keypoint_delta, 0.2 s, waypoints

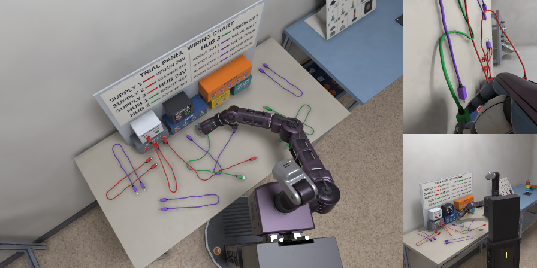R -12 1277 563, -49 77 41, -66 -2 -75, 3, tips 13 27 105, 13 49 105, 6 37 53, -8 36 47, -19 35 43. Base. Camera 1322, -1 92 38, 100 1 0

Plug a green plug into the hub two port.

R499501500497500498503500505t501512496i502488496m500500500r500500500l500500500 B500500500
